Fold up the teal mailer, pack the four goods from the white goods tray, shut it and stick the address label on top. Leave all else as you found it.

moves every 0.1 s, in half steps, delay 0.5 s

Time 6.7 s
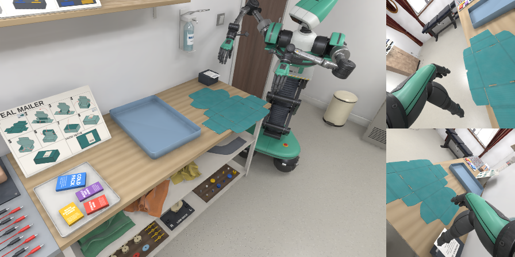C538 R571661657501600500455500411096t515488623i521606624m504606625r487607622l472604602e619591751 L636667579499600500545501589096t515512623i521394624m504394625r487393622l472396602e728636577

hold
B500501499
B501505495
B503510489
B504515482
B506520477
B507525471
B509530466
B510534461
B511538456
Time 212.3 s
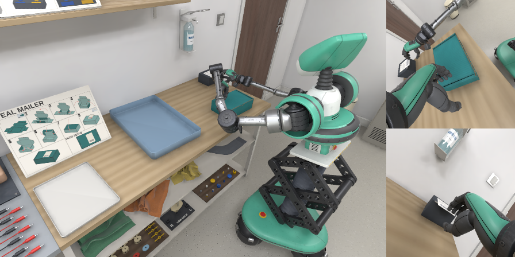C538 R566699662448567553453426547033t515523625i521571625m504571625r488572622l473574609e677689584 L553686565489598486438482424071t515497624i521410626m504410625r487409621l472408608e552669481

R476498522
R480498520
R487498511
hold
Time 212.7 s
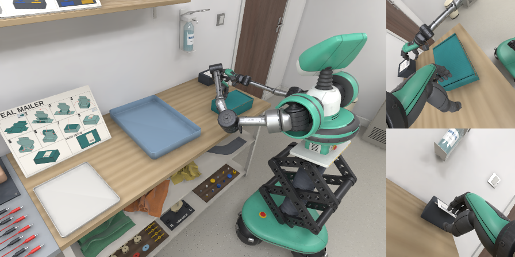C538 R563699664448567552453426548033t515523625i521571625m504571625r488572622l473574609e673687584 L553686565489598486438482424071t515497624i521410626m504410625r487409621l472408608e552669481

hold
Rt500503500i500498500m500497500r500497500l500497500
Rt500506500i500496500m500495500r500495500l500495500
R500500500m500495500r500495500l500495500
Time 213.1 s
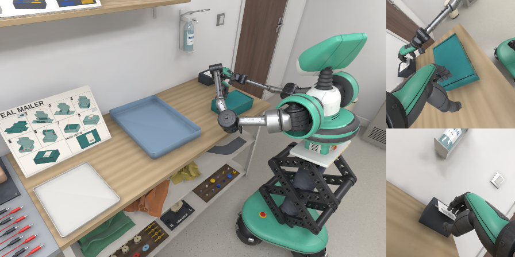C538 R558699669448567552453426548033t515523625i521571625m504571625r488572622l473574609e663680583 L552686565489598486438482424071t515497624i521410626m504410625r487409621l472408608e552669481

Rt500505500i500496500m500495500r500495500l500495500
Rt500505500i500496500m500495500r500495500l500495500
Ri500496500m500495500r500495500l500495500
Rt500505500i500496500m500494500r500495500l500495500
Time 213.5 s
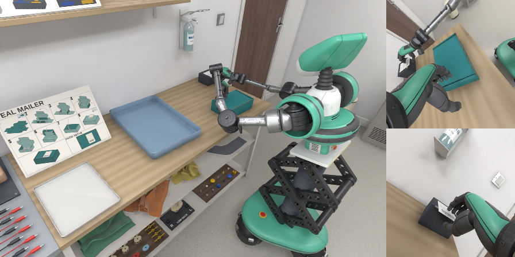C538 R557699670448567553453426548031t515524625i521570625m504570625r488570622l473572609e662679582 L553686565489598486438482424071t515497624i521410626m504410625r487409621l472408608e552669481

Rt500505500i500496500m500494500r500495500l500495500
Rt500505500i500496500m500494500r500495500l500495500
Rt500505499i500496500m500499499r500495500l500495500
Rt500505500i500496500r500495500l500495500
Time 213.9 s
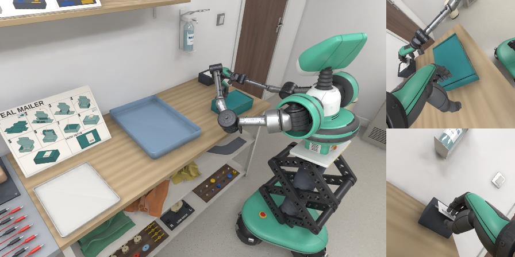C538 R557699670448567553453426548018t515531625i521565625m504563626r488564622l473566609e661679582 L552686565489598486438482424071t515497624i521410626m504410625r487409621l472408608e552669481

Ri500496500r500495500l500495500
Rt500499500i500496500r500496500l500496500
Rt500505498i500499499m500498500r500499499l500499500
Rt501511495i500497498m500497499r500499499l500501500
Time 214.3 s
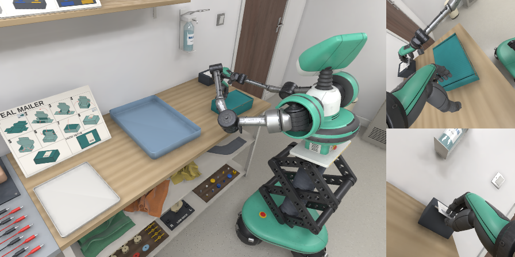C538 R557699670448567553453426547009t515536625i521560625m504559627r488557622l473559609e661679582 L553686565489598486438482424071t515497624i521410626m504410625r487409621l472408608e552669481

Rt501516494i499495498m501496499
Rt501514495i499494498r500498499
hold
Rt501510497m500495498r501496499
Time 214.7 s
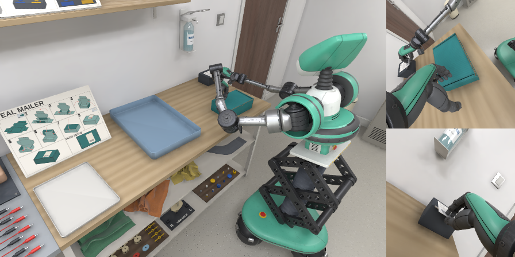C538 R557699670448567553453426547006t515537625i521557626m504559625r487554622l473554609e661679582 L553686565489598486438482424071t515497624i521410626m504410625r487409621l472408608e552669481

hold
Ri500494498
R500504502t501511496i500493498l500499500
R502494502498502500500
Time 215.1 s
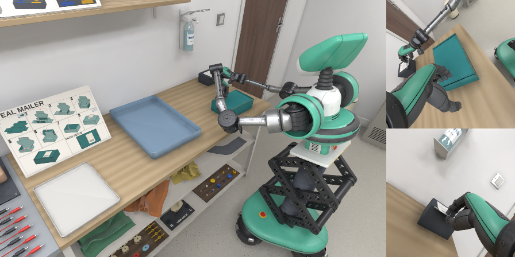C538 R557698670447567553453425547001t515542623i520557625m504558625r487555622l473555609e661679582 L553686565489598486438482424071t515497624i521410626m504410625r487409621l472408608e552669481

R504482500
R506472497
R509460493r500495498
R513450489i500493497e539496528
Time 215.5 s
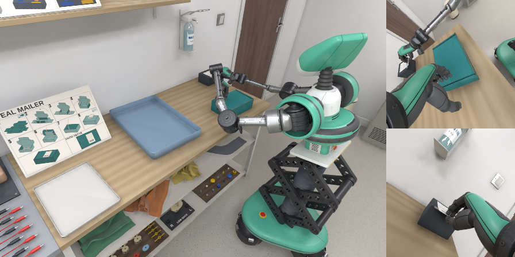C538 R557698670447566553453425547001t515541624i521557625m504558625r487554622l473555609e662679582 L553686565489598486438482424071t515497624i521410626m504410625r487409621l472408608e552669481

R515444485r500498499
R515434485t501507497m500497499
R516426480
R521430464
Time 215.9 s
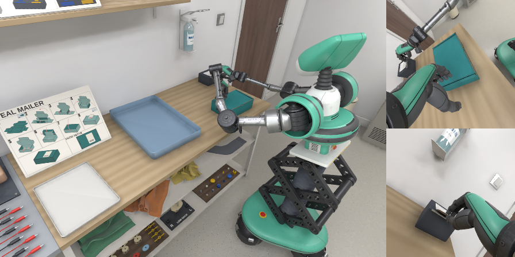C538 R558694669448567553453426548000t515544623i521556625m504556624r488553622l473554609e664679584 L552686565489598486438482424071t515497624i521410626m504410625r487409621l472408608e552669481

R523444444502500502500
R526468419502502504500
R528486399504502504500e547546489
R531496386504502504500e545548484
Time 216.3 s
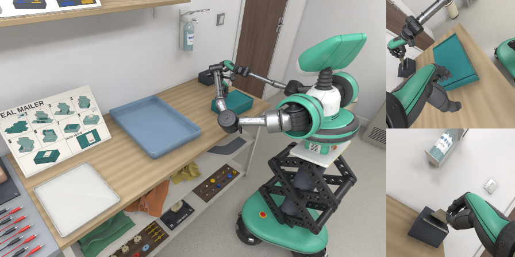C538 R561682666448567553453426548000t515544623i521555625m504556625r488550620l473554609e672679589 L552686565489598486438482424071t515497624i521410626m504410625r487409621l472408608e552669481

R531498384504504504500e538546478
R531500384502504504500e530544473
R529500385502502504500e523540472
R529498385504502504500e517538470
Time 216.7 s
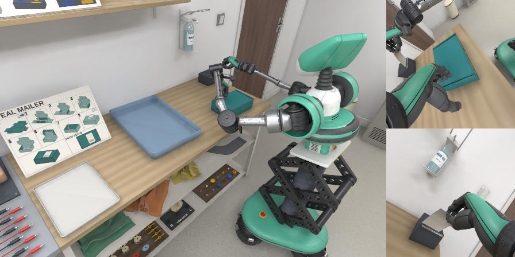C538 R566672653447566554455425547000t515544622i521555624m504556625r488550620l473554609e680681591 L552686565489598486438482424071t515497624i521410626m504410625r487409621l472408608e552669481

R531498384504504504500e511536469
R531498382504504504500e507534465
R529498383504504504500e500534464
R529498383504504504500e496532462
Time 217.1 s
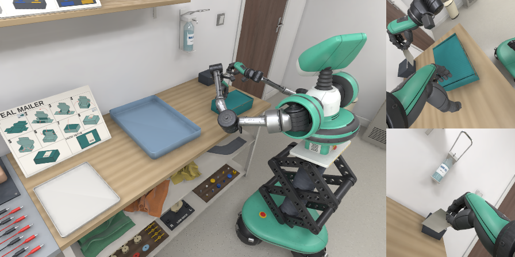C538 R573672629447563557457422546000t515544622i521555624m504556625r488550620l473554609e688691587 L552686565489598486438482424071t515497624i521410626m504410625r487409621l472408608e552669481

R527498391502502504500e492530463
R517496432502502502500e493518475
R507498473e495508488
Rt501506498e498502498
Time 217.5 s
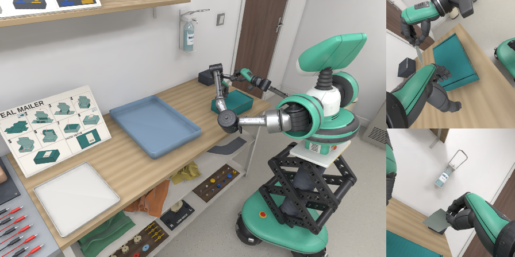C538 R579672605446560560460420544000t515544622i521555624m504556625r488550620l473554609e691698581 L552686565489598486438482424071t515497624i521410626m504410625r487409621l472408608e552669481

hold
R498504500
R498524500
R498546500
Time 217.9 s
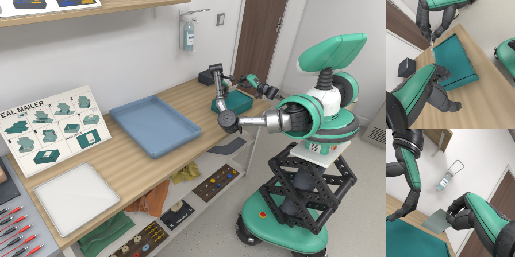C538 R584671587446558562462418543000t515544622i521555624m504556625r488550620l473554609e691704574 L553686565489598486438482424071t515497624i521410626m504410625r487409621l472408608e552669481

R502550498498500498500
R505542493
R509534489496500496500
R513530485496500496500e516504496
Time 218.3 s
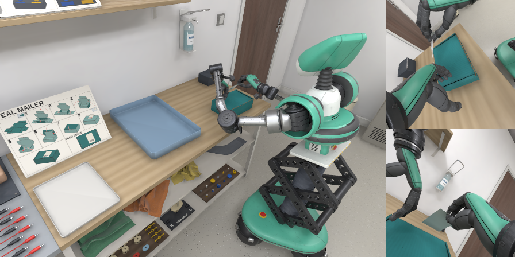C538 R583672587447558562462418544000t515544623i521555624m504555625r488550620l473554609e690704573 L552686565489598486438482424071t515497624i521410626m504410625r487409621l472408608e552669481

R513526485496500496500
R513526487496500496500
R511526489493500495500
R511522489493500495500 L504500504500502500500
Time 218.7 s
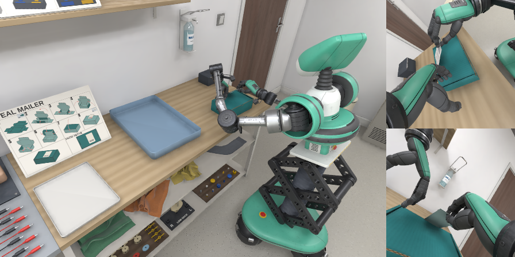C538 R584682587447559561462419545000t515544623i521555624m504555625r488550620l473554609e694706571 L552686565489598486438482424071t515497624i521410626m504410625r487409621l472408608e552669481

R509520489493500495500 L527502528500506500500
R507518489495500494500 L551504553500510500500
R506510495 L567504568500512500500
R504504498498500498500 L569504568500514500500
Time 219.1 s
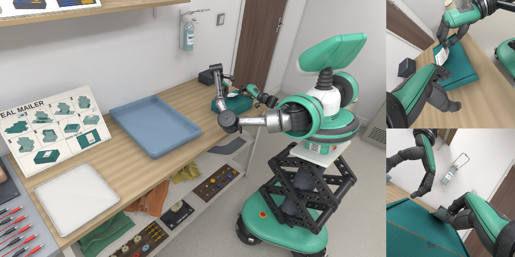C538 R587688584449562559459422547000t515544623i521555624m504555625r488550620l473554609e697707570 L552686565489598486438482424071t515497624i521410626m504410625r487409621l472408608e552669481

R502500500 L562506562500512500500
L554510555502510500500
L536518537502508500500
L518526516
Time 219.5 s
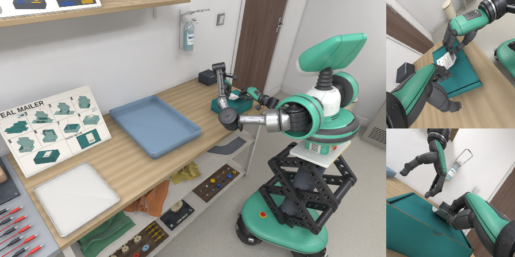C538 R588692582451567557457425550000t515544623i521555624m504555625r488550621l473554609e699709568 L559687572488598487434482427071t515497624i521410626m504410625r487409621l472408608e554669486

L504532504
Rt500505499i499495498m500498499 L500530500
Rt500502500i500498500m500499500 L500518498
R500498500t500501499i500502500m500501500r500499500l500501500
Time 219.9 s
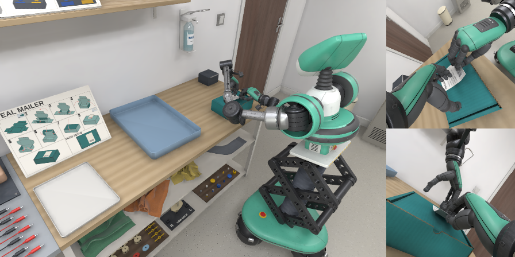C538 R589692582452567556456426551000t516543623i521555624m504555625r488550621l473554609e699709568 L572689584487598488428482433071t515497624i521410626m504410625r487409621l472408608e560668498

Rt500501499i501503501m500502501r500500499l500502500 Li499499500
Rt500500499i500504500m500503500r500501499l500503500 L498510498i499498500
Rt500500499i500504500m500504500r500502499l500503500
Rt499495499i500506500m500506500r500507500l500506500
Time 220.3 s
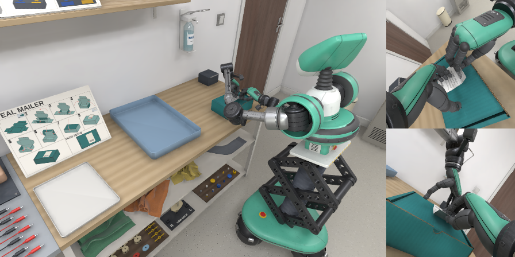C538 R588692582452567556456426551000t516542624i521554624m504555624r487552621l473554609e699709568 L573693586488599489427483433071t515497624i522411625m504410625r487409621l472408608e562670500

Rt499493500r500509500l499509500
Rt499492500m500504501r500508501l500507500 Li499497499m500499501
Rt499493500i500502501
hold
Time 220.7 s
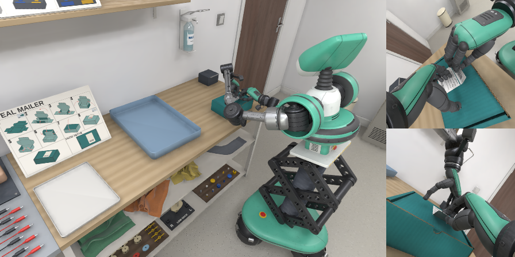C538 R588692582452567556456426551003t516539624i521557624m504557625r487553621l473557609e699709568 L573694586488599490427484433071t515497624i521411626m504410625r487409621l472408608e562670499

Rr500501500 Li500499500
R502498498 Li501501501m500498502
R509498491t499500500
R516498480t499501500
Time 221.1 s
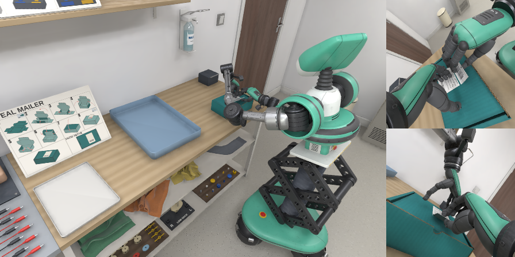C538 R588692582452567556456426551017t515530624i521562625m504563625r487562621l473565609e699709568 L573694586488599490427484433071t515497624i521410625m504410625r487409621l472408608e562670499

R522496474498500498500t498502500 Li500502500
R525494471496500496500t499503500 Lm498497501
R528488475487500489500e498502496 Lm498496501
R529484485478498482500t500502500e488500501
